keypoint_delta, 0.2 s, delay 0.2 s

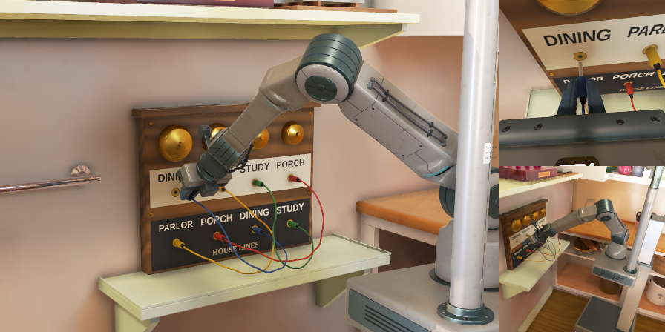R -141 348 1625, -45 58 68, 84 0 55, 13. Base. Camera 551, 0 17 99, 100 0 0

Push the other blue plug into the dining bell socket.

R489501518510500507489500493 B500500500
